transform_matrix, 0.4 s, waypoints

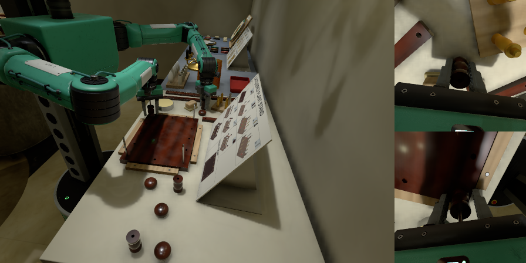R 372 57 40, 0 -1 -100, -74 -67 1, 43. L 556 271 20, 0 0 -100, 87 -49 0, 27. Base. Camera 844 -609 514, -28 76 -58, 93 37 5
right matrix: 0.669 -0.743 0.001 0.372 -0.743 -0.669 -0.009 0.057 0.007 0.006 -1.000 0.040; gripper: 0.043
left matrix: 0.491 0.871 0.001 0.556 0.871 -0.491 -0.004 0.271 -0.003 0.002 -1.000 0.020; gripper: 0.027
base: 0.000 0.000 0.000

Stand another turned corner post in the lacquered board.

right matrix: 0.669 -0.743 0.001 0.372 -0.743 -0.669 -0.009 0.057 0.008 0.006 -1.000 0.054
left matrix: 0.491 0.871 0.001 0.557 0.871 -0.491 -0.004 0.245 -0.003 0.002 -1.000 0.056; gripper: 0.001
